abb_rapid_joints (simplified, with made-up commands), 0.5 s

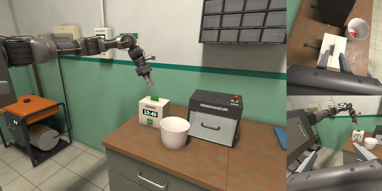R joints 68 35 -37 111 -66 39 -114, 427 -66 435, -35 90 -26, 92 39 10, 110. L joints 90 81 -80 71 -70 7 -108, 523 686 254, 50 -8 -86, -17 -99 0, 30. Torso joints 836. Camera 782 -193 516, -31 89 -35, 94 33 0
T_ROB_R: MoveAbsJ [68.2,35.4,-37.2,111.0,-66.1,39.5,-114.2], v10, fine, tool0;
T_ROB_R: g_MoveTo 110.0;
T_ROB_L: MoveAbsJ [89.9,80.9,-80.4,71.0,-70.0,6.9,-108.4], v10, fine, tool0;
T_ROB_L: g_MoveTo 30.0;
Set_torso [836.5];

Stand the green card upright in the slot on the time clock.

Stop;
